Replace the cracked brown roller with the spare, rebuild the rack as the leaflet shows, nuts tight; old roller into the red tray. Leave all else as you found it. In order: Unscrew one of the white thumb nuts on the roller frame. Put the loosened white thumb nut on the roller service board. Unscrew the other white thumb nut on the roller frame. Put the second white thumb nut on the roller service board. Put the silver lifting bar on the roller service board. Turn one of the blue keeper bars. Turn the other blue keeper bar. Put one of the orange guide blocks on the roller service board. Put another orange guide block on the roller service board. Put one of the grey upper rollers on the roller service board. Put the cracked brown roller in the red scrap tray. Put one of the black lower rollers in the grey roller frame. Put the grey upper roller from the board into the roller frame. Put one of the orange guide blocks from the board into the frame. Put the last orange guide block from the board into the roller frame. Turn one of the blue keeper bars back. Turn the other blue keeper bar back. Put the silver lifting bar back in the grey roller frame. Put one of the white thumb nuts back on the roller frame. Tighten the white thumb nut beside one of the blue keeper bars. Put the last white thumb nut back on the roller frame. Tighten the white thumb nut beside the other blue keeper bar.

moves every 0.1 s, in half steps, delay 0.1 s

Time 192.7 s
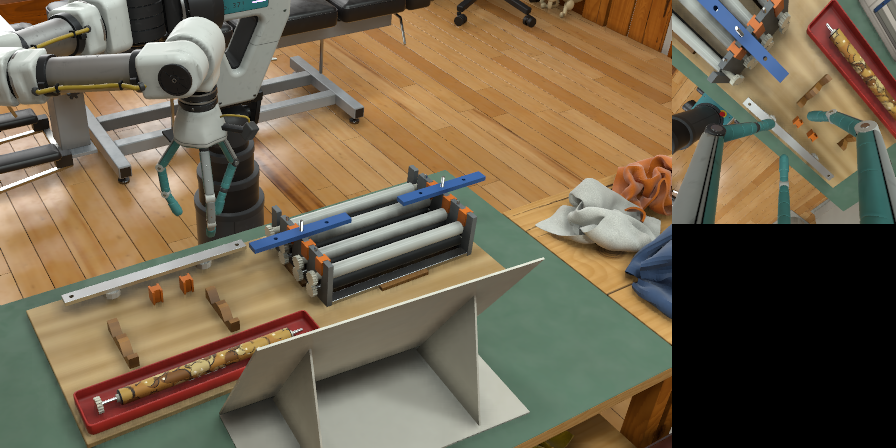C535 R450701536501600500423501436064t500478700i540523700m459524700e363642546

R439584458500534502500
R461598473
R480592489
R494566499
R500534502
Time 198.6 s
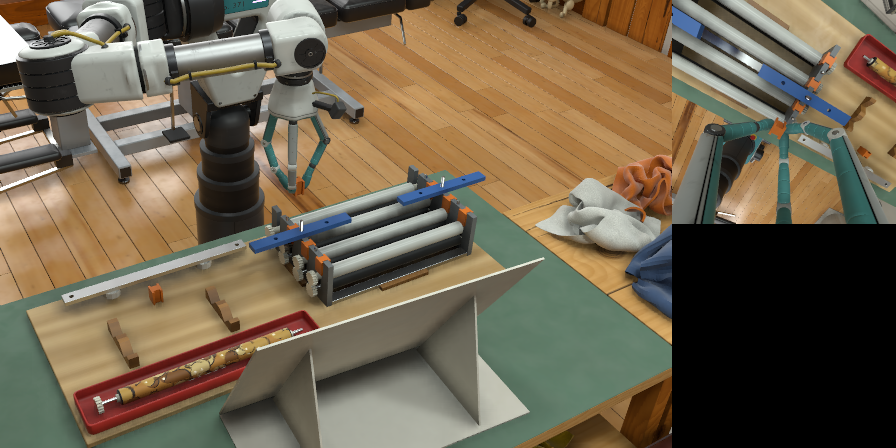C535 R491699563499600500415499448009t500477700i505502698m496502698e406635533

R616498580
R616500580
R616498580
R616498580
R616498580
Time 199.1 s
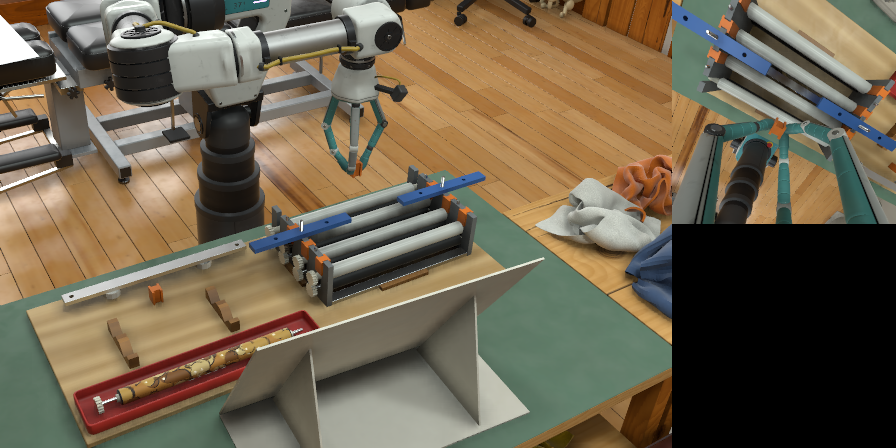C535 R517699580499600500415499448009t500477700i505502698m496502698e437631536

R616502578498502498500
R614510578
R609522575
R585540559
R559554541500500498500
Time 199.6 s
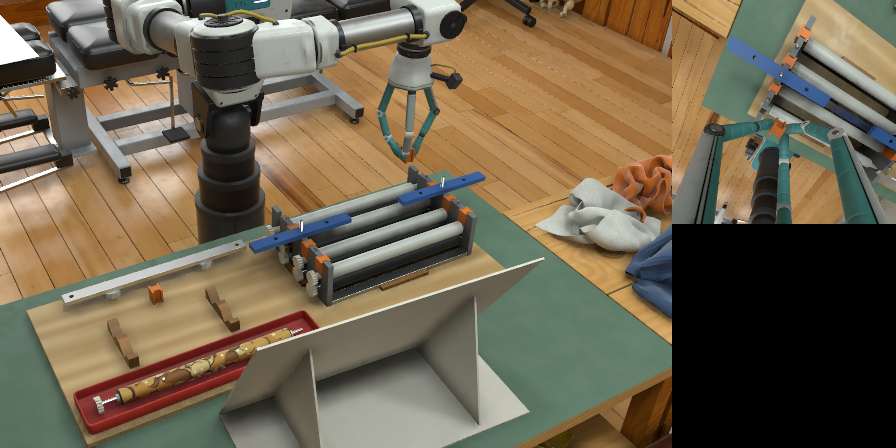C535 R541701596499600500414499449009t500477700i505502698m496502698e465631548

R528542520
R510522508
hold
hold
hold
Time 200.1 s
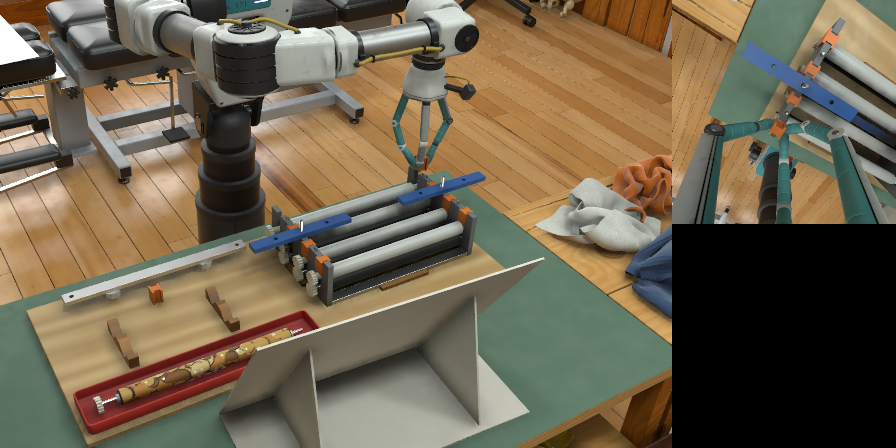C535 R547708600500600500414500449009t500477700i505502698m496502698e472635552

hold
hold
hold
R500500502
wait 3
R497500503
R497502503
R497504503
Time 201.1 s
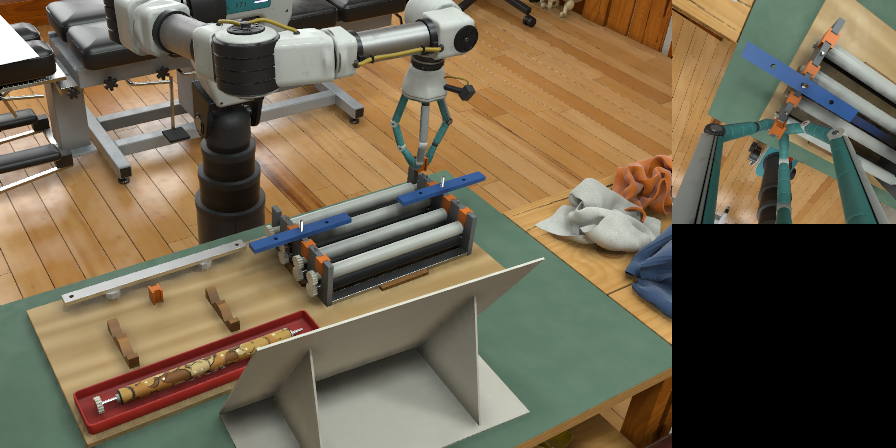C535 R546708600500600500414500449009t500477700i505502698m496502698e472636552

R500508502
R500512502
R500510502
hold
hold
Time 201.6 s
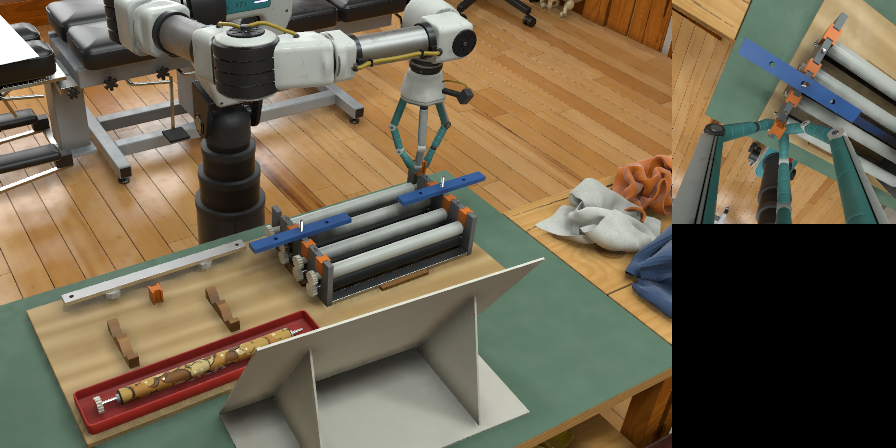C535 R546710600500600500414500449009t500477700i505502698m496502698e471637551

hold
R502510502
R500522502
R500532502
R500530502
R500520502
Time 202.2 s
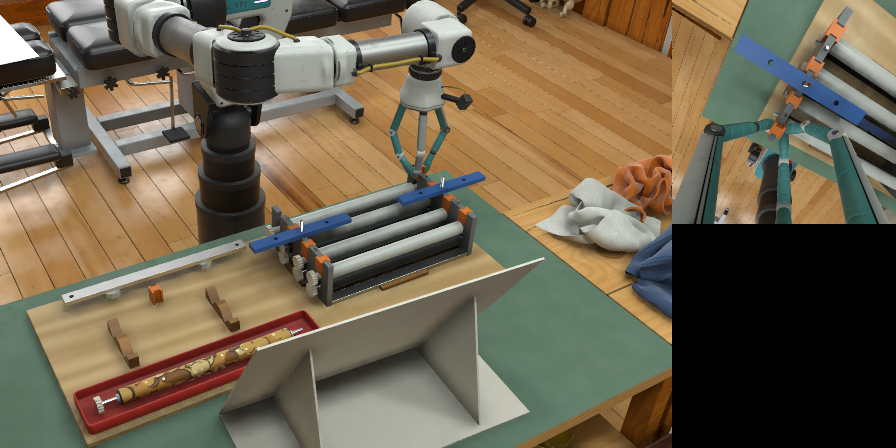C535 R546714600500600500414500449009t500477700i505502698m496502698e471639551

hold
hold
hold
Rt500484500i497500500m502500500
Rt500483500i495500500m503500500
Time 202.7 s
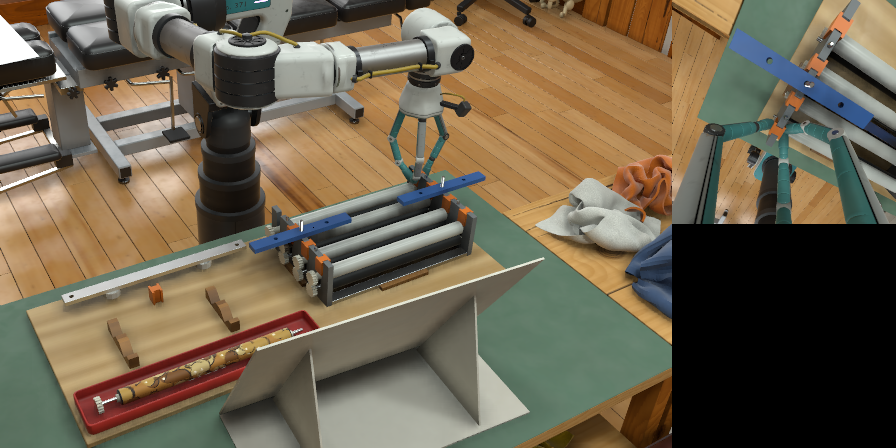C535 R546716599500600500414500449010t500475700i505502698m496501698e471640551

Rt500482500i493500500m505500500
Rt500489499i496499499m503500499
Rt500499500i498499499
Rt500504500m502499498
hold
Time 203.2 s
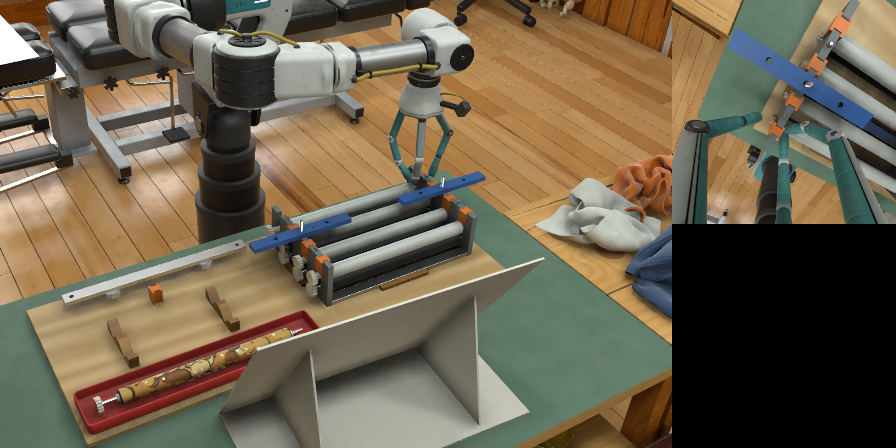C535 R546716599500600500414500449023t500457699i505503699m495503699e471640551

Rt500503500
Ri498499499
Rt500501500
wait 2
R498492502e498490500
R496482499
R496460499
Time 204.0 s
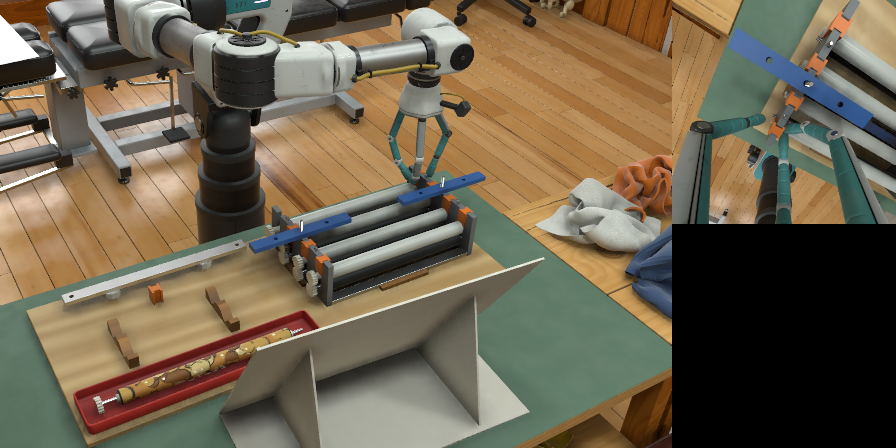C535 R545715599500600500414500449020t500462700i505502699m494502698e471638551

R496442499
R482426490
R460422475
R430438456
R404462441
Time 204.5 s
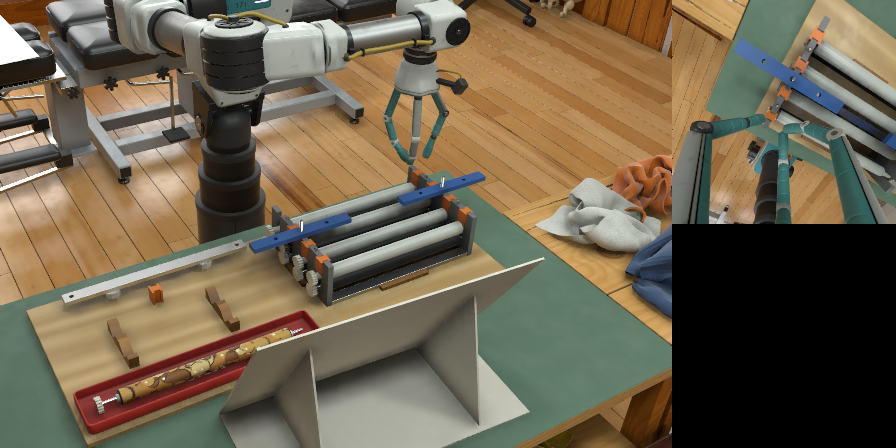C535 R540701595500600500414500449020t500462700i505502699m494502698e464631548

R390484431
R387494428
R387498428
R387498428
R387498428
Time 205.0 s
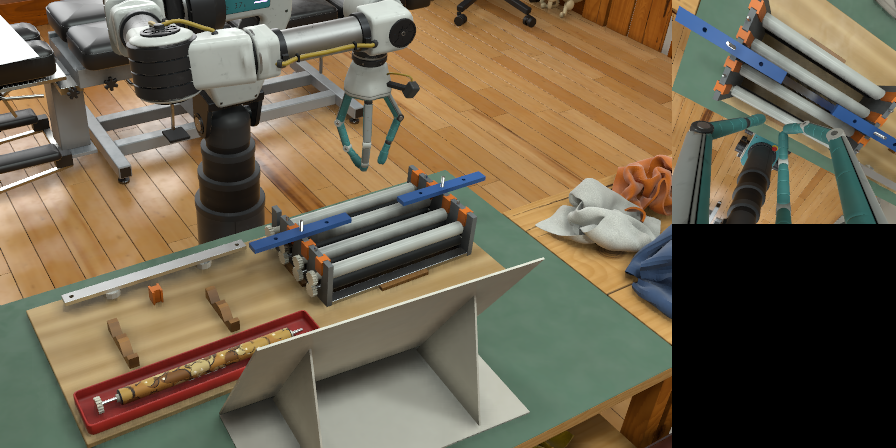C535 R518699581501600500414501449020t500462700i505502699m494502698e443631538

R389498429e368506478
R389498429
R388496431
R386498430
R387498428
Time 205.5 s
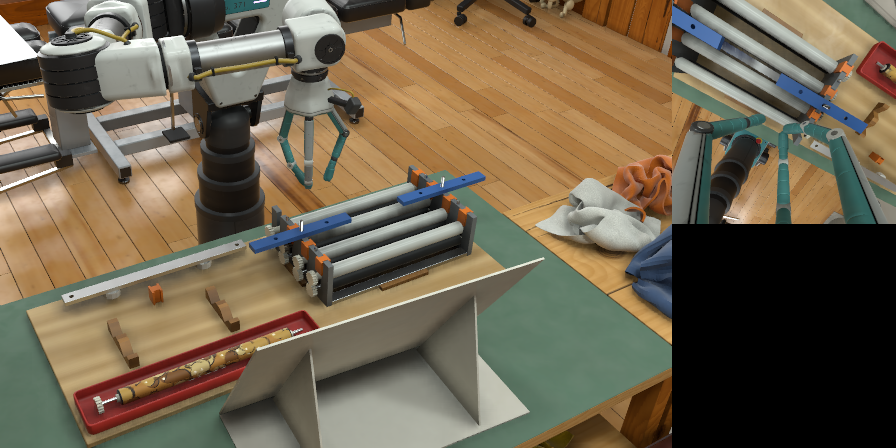C535 R490699563501600500414501449020t500462700i505502699m494502698e407634533

R387498428
R387496428
R389496429e367514537
R389496429
R389496429
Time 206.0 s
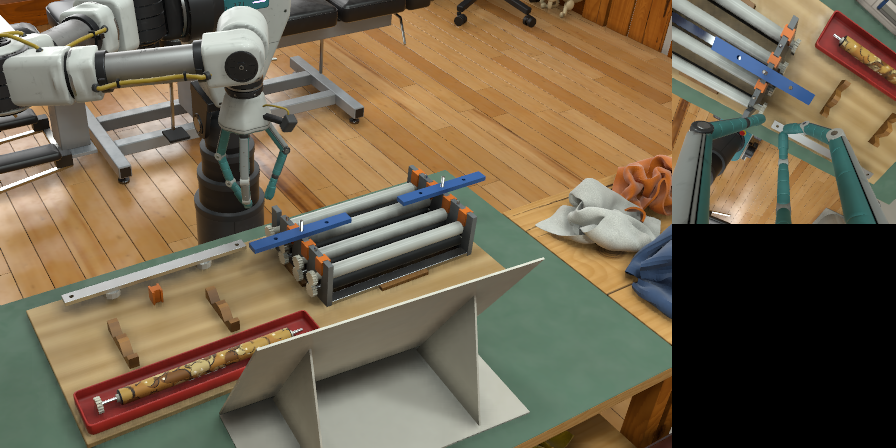C535 R466699547501600500414501449020t500462700i505502699m494502698e378638539

R387496428
R387498428
R388502431
R392516432
R399536435
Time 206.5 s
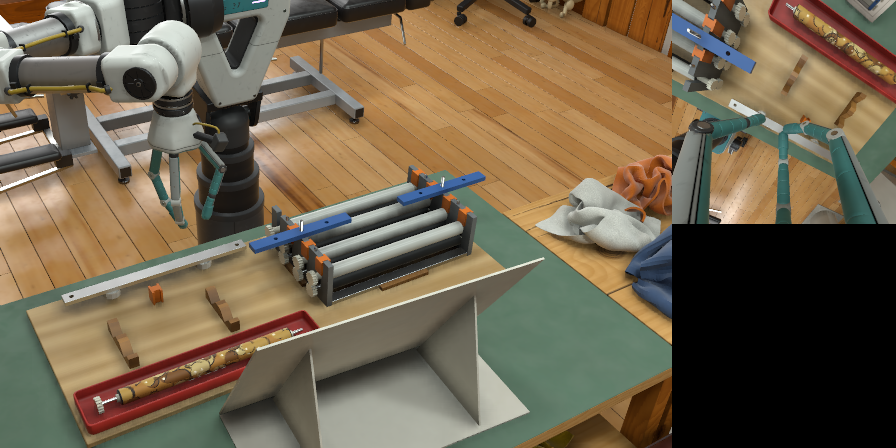C535 R441700531501600500414501449020t500462700i505502699m494502698e356643551

R419568450
R442594465
R469598483e477516522
R487582493
R498548500
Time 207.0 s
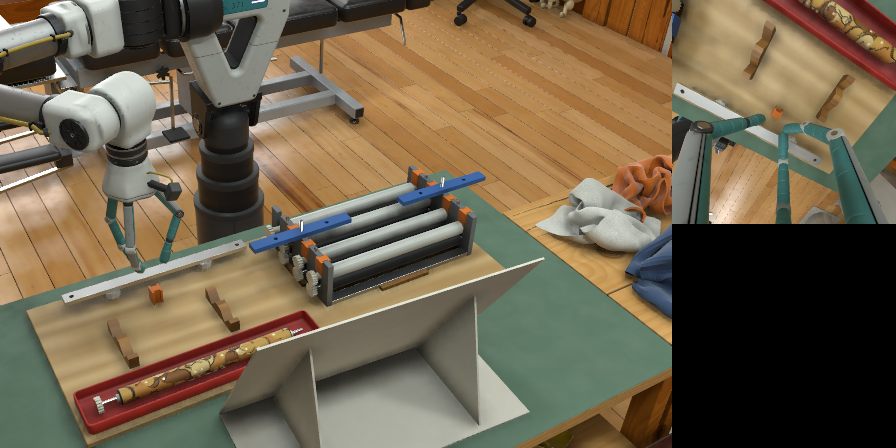C535 R429718523500600500414500449020t500462700i505502699m494502698e347647558

R501522504
hold
hold
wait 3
R503496503
hold
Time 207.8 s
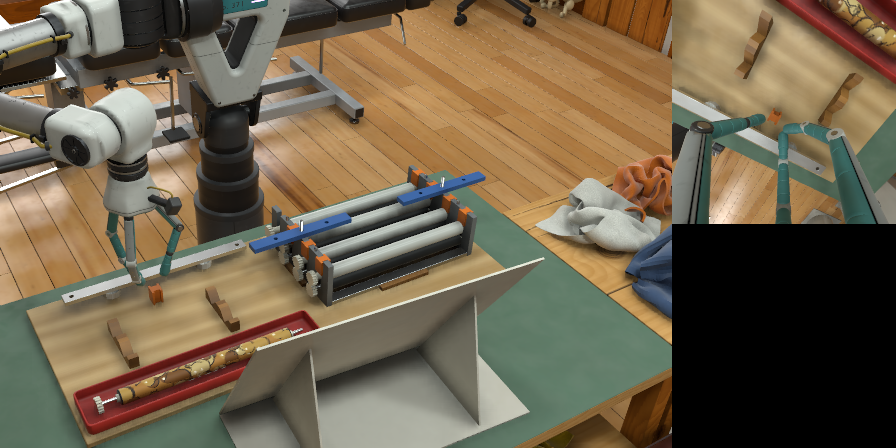C535 R429721523500600500414500449020t500462700i505502699m494502698e347648558

hold
hold
R503512503
R508526502500498502500
R508540502
R505542503
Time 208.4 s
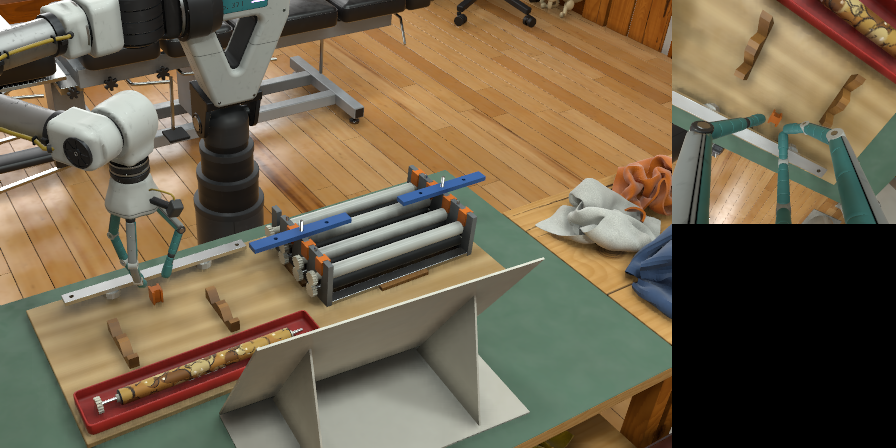C535 R430724523500600500414500448020t500462700i505502699m494502698e348649557

R505534505
R505522505
R505510505
hold
hold
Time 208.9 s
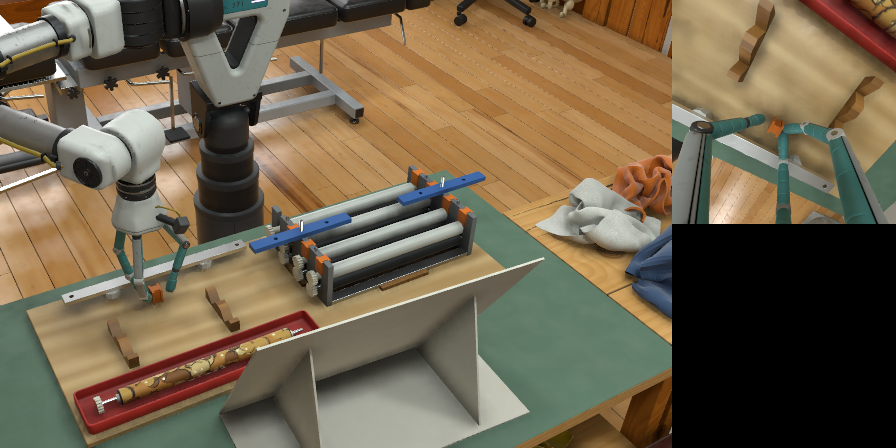C535 R431730524499600500415499448020t500462700i505502699m494502698e349650556

hold
Rt500518500
hold
hold
Rt500509499
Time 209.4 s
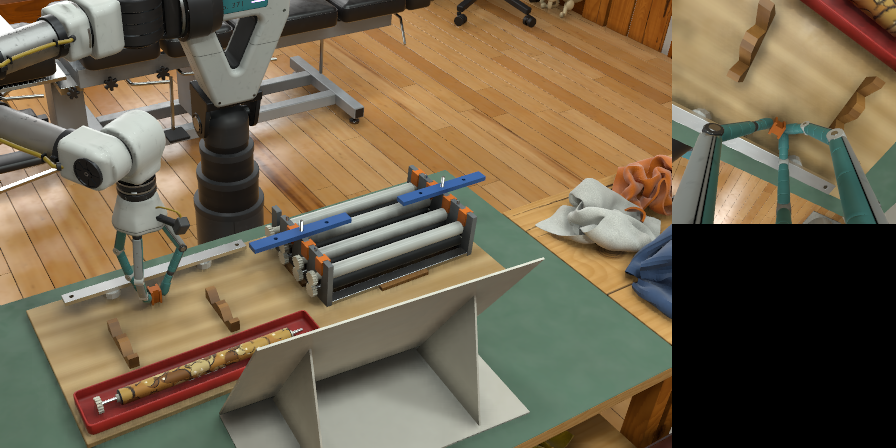C535 R431730524499600500415499448011t500475700i505503699m494503698e349650556

R502498502t500512498i497497498m504498499
Rt500515497i495495497m506495499
Rt500516496i493492495m509492497
Rt500516495i491488494m510488496
Ri489485493m512485494
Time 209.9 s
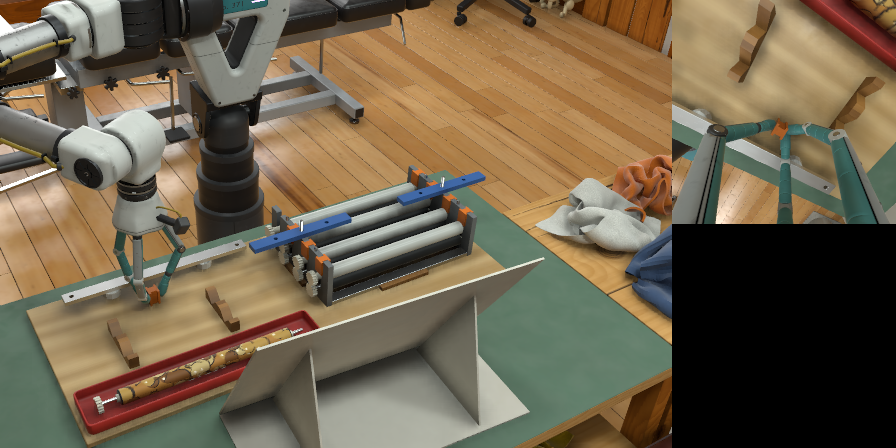C535 R431730524499600500415499448010t500480700i505505699m496505699e349650556

Rt500516494i487482492m513482492
hold
hold
hold
R502476502
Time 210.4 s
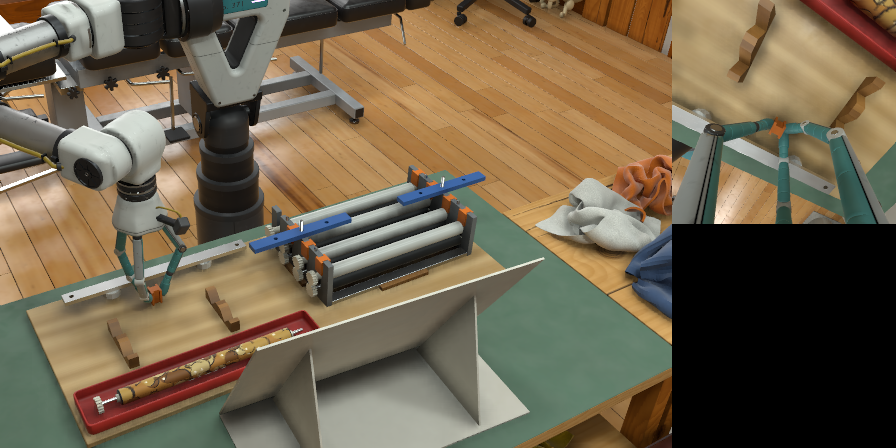C535 R431730524499600500415499448009t500476700i505501698m496502699e349650556

R502452502
R502422502
R501406504
R507390508
R515380514
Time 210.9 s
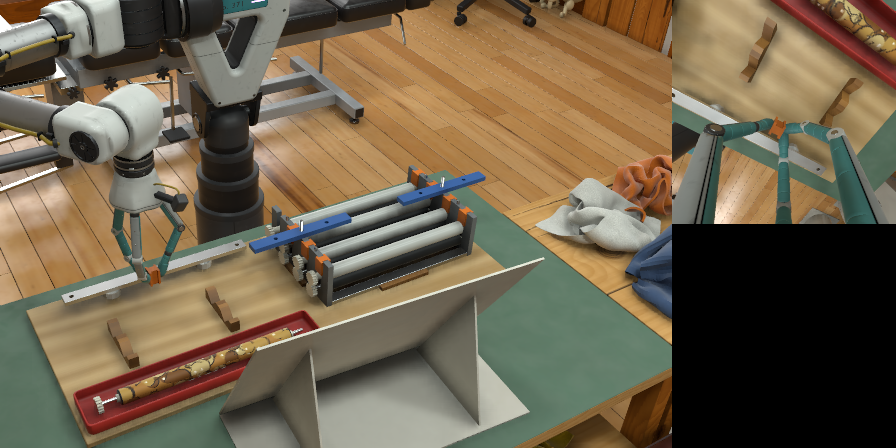C535 R431715524499600500415499448009t500476700i505501698m496502699e349647557

R544390532e528472475
R573414552e549466462
R595450572
R607474581500502500500
R611492583
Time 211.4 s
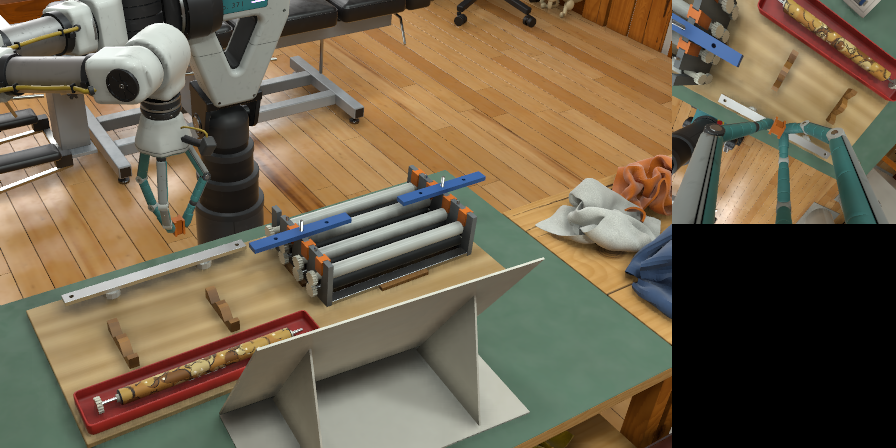C535 R446698534499600499415499448009t500476700i505501698m496502699e360641548

R613498584
R613498584e603482451
R611500583e610478456
R609508583
R604522578
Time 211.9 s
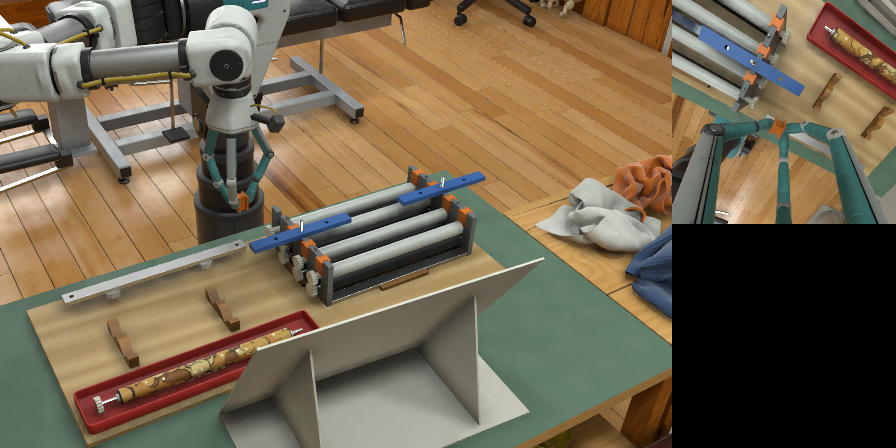C535 R470699552499600499414499449009t500476700i505501698m496502699e385636537

R583540563
R556552543
R528542522
hold
hold
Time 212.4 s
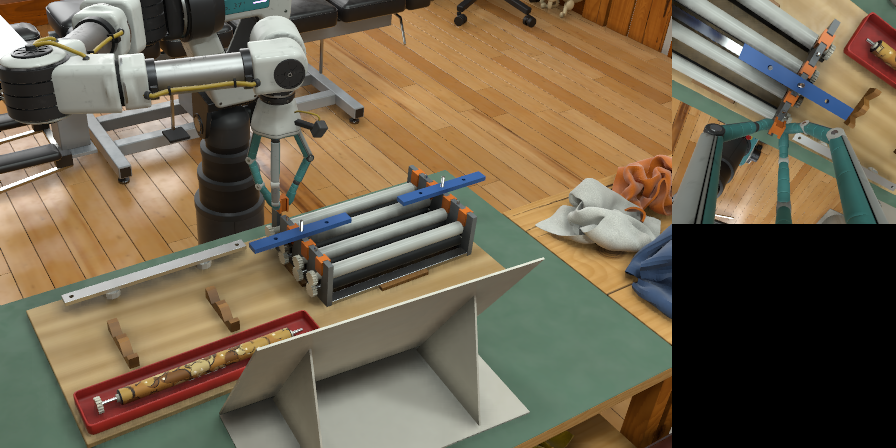C535 R482707560499600500414499449009t500476700i505501698m496502699e399639533

R499498504
hold
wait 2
R501498504500502500500
R501500506500504500500
R499502506
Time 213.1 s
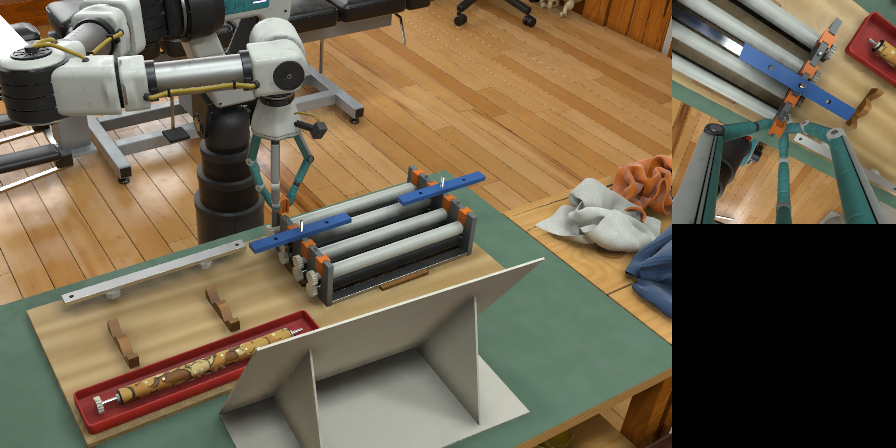C535 R482708561500600500414500450009t500476700i505501698m496502699e398639533

R499504506500504500500
R499508504
R501512504
R502510502
hold
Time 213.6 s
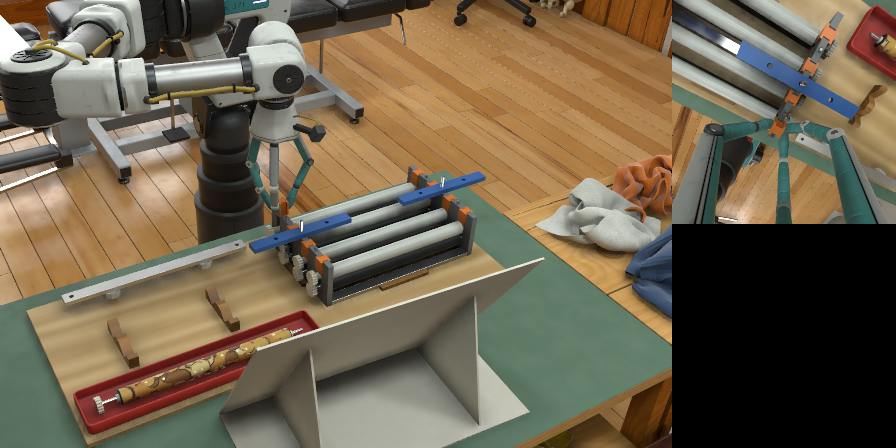C535 R482710561500600500413500451009t500476700i505501698m496502699e398640533

hold
hold
hold
hold
R502510502
R502522502
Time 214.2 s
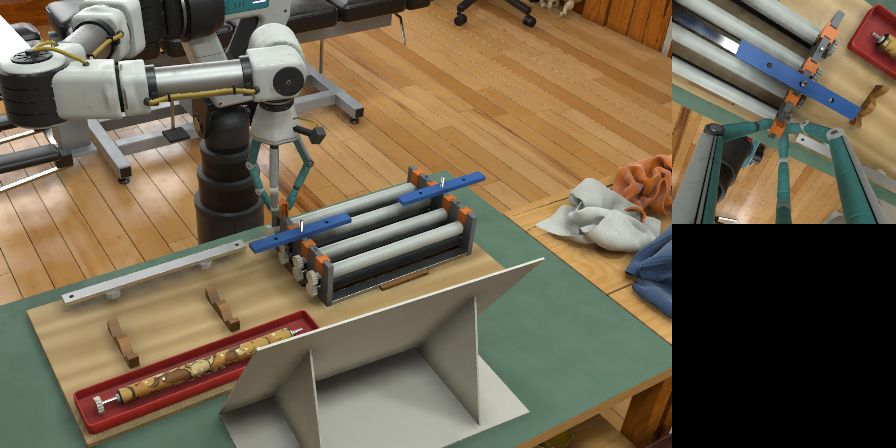C535 R482710561500600500413500451009t500476700i505501698m496501699e398640533

R500530502
R500528502
R500518502
R501510504
hold
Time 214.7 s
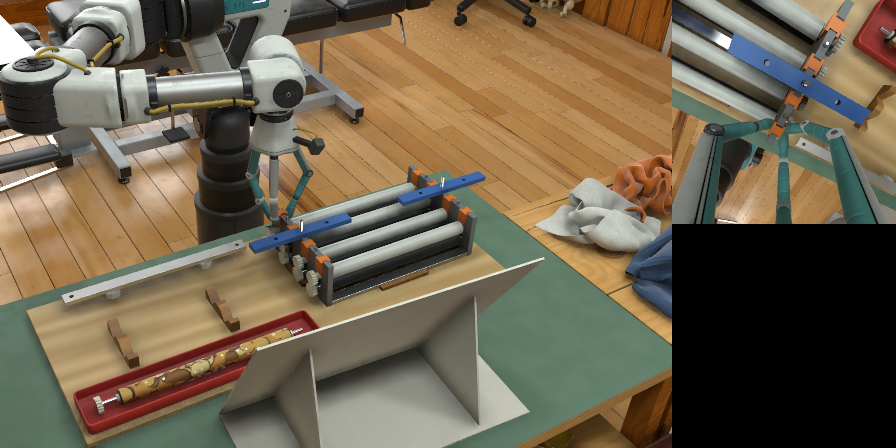C535 R481716561500600500413500451009t500476700i505501698m496501699e398643533

hold
hold
Rt500491500i512507500m488507500
Rt500485500i515508501m485508501
Rt500483499i514508500m486508500
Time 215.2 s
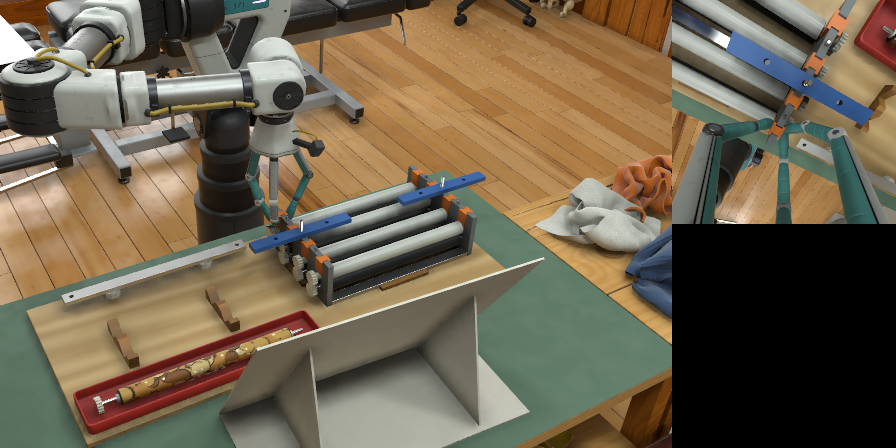C535 R481716561500600500413500451025t500469700i513505698m488506698e398643533

Rt500494500i516510501m484510501
Rt500506500i518511501m483511501
Rt500509500i519512501m481511501
Rt500507500i513509500m486509500
hold
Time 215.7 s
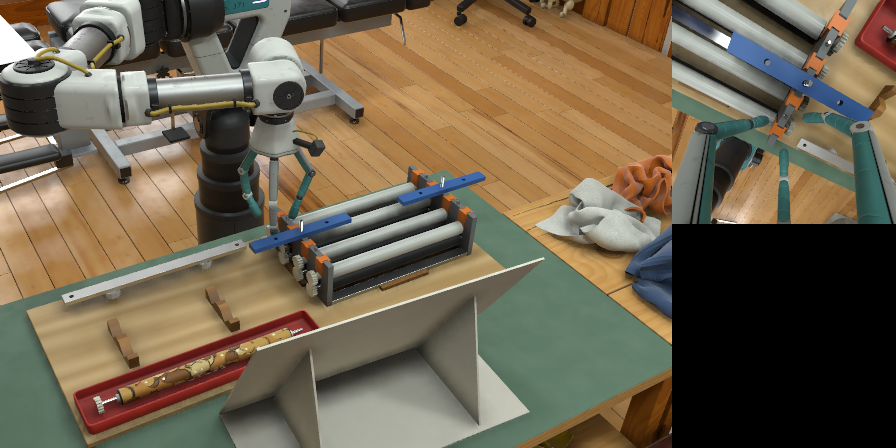C535 R481716561500600500413500451063t500468700i537520699m465520700e398643533

Rt500502500i502502500
hold
hold
R502476502
R502452502
R504424501e495464503
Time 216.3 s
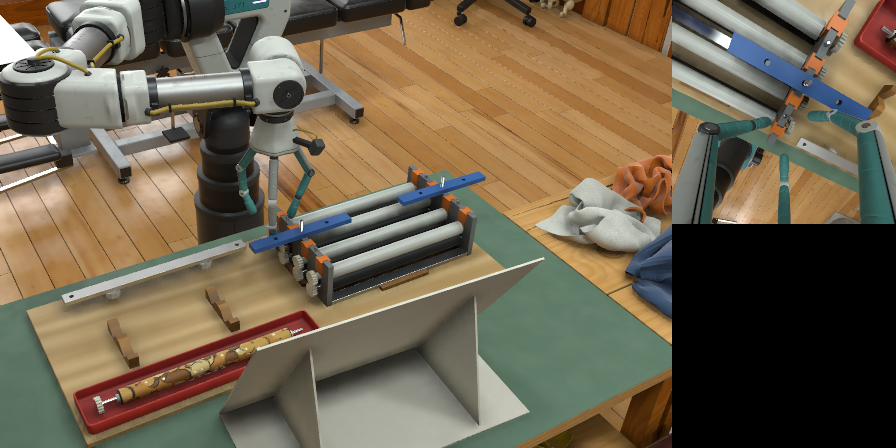C535 R482713561500600500413500451069t500471700i541523699m460524699e398642533

R504414499500496500500e497456505
R514424491500472500500
R521446486500444500500
R528470484500418502500
R529484482500404502500
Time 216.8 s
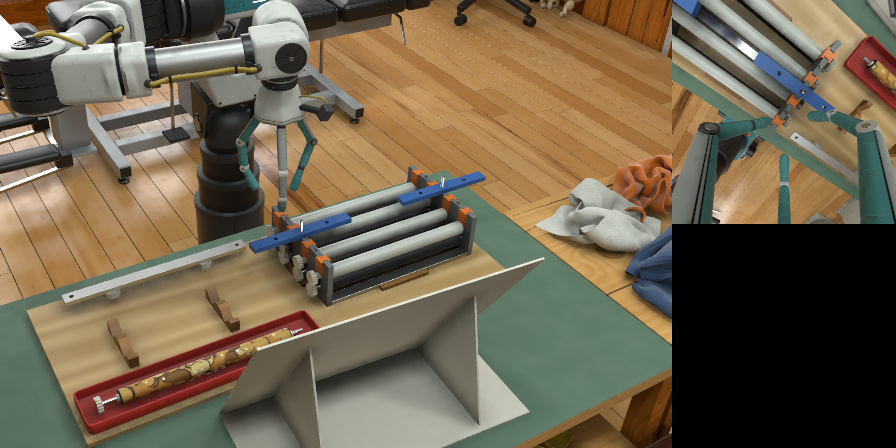C535 R485699559500600500429500430069t500471700i541523699m460524699e401636533

R529490482500398500500
R529494480500396500500e515508497
R529498482500394500500
R528500484500394500500
R526500485500394500500
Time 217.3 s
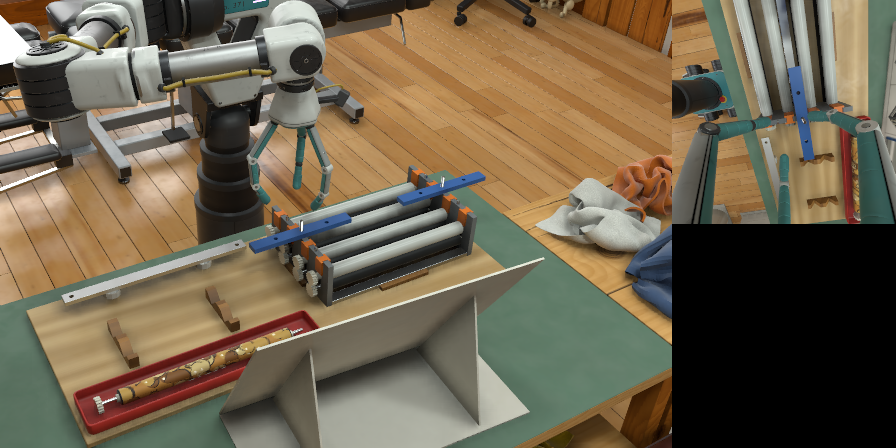C535 R491698554499600500499500400069t500471700i541523699m460524699e406637532

R521502486500398500500
R524510485500420500500
R526516483500448500500
R521514488500474500500
hold
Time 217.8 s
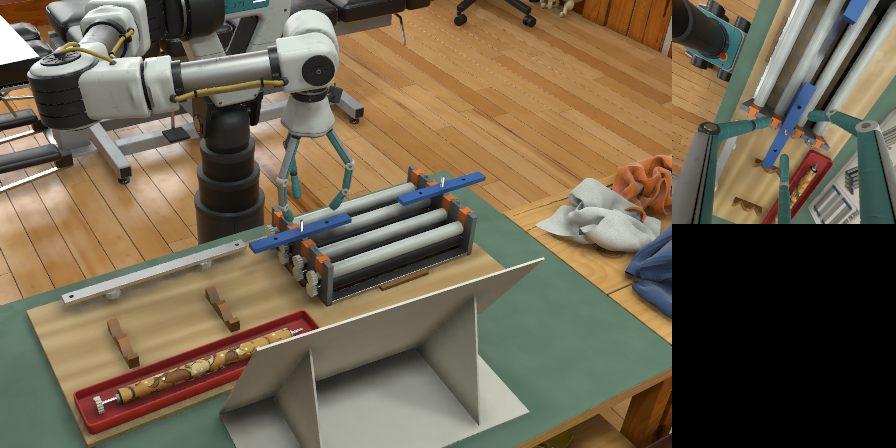C535 R496701550499600501550501414069t500471700i541523699m460524699e411640532

R504500501
hold
hold
R502516502498500498500
R502532502
